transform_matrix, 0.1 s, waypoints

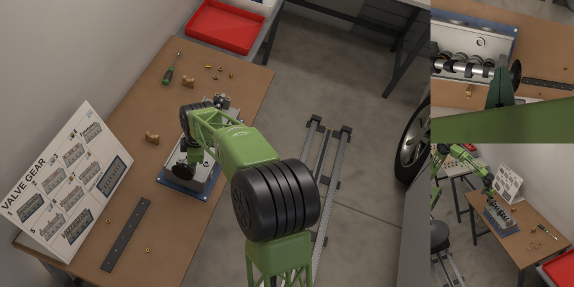R 835 -193 149, 0 0 -100, -88 48 0, 0. Base. Camera 287 197 1205, 45 -38 -81, -53 -84 11
matrix: -0.477 -0.879 0.003 0.835 -0.879 0.477 -0.002 -0.193 0.000 -0.004 -1.000 0.149; gripper: 0.000
base: 0.000 0.000 0.000

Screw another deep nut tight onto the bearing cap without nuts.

matrix: -0.290 -0.957 0.003 0.835 -0.957 0.290 -0.001 -0.193 0.000 -0.004 -1.000 0.148; gripper: 0.001
